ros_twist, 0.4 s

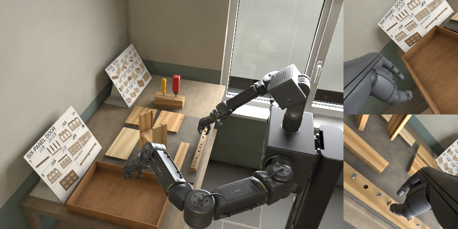R 446 -420 900, 0 0 -100, 100 0 0, 10, tips 13 23 105, 13 55 105, 5 37 63, -8 34 56, -17 33 50. L 617 201 1103, -1 1 -100, -100 0 1, 14, tips 13 -21 104, 13 -58 106, 5 -36 63, -9 -34 56, -18 -33 50. Base. Camera 202 1109 2134, 22 -78 -58, -96 -28 2

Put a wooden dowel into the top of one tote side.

right_twist: {linear: {x: 0.001, y: -0.004, z: -0.038}, angular: {x: 0.00, y: 0.00, z: 0.00}}
right_gripper: {position: 0.010}
right_thumb: {thumb_x: 0.000, thumb_y: 0.000, thumb_z: 0.000}
right_index: {index_x: 0.000, index_y: 0.000, index_z: 0.000}
right_middle: {middle_x: 0.000, middle_y: 0.000, middle_z: 0.000}
right_ring: {ring_x: 0.000, ring_y: 0.000, ring_z: 0.000}
right_little: {little_x: 0.000, little_y: 0.000, little_z: 0.000}
left_twist: {linear: {x: 0.000, y: 0.000, z: 0.000}, angular: {x: 0.00, y: 0.00, z: 0.00}}
left_gripper: {position: 0.013}
left_thumb: {thumb_x: 0.000, thumb_y: 0.000, thumb_z: 0.000}
left_index: {index_x: 0.000, index_y: 0.000, index_z: 0.000}
left_middle: {middle_x: 0.000, middle_y: 0.000, middle_z: 0.000}
left_ring: {ring_x: 0.000, ring_y: 0.000, ring_z: 0.000}
left_little: {little_x: 0.000, little_y: 0.000, little_z: 0.000}
cmd_vel: {linear: {x: 0.000, y: 0.000}, angular: {z: 0.000}}
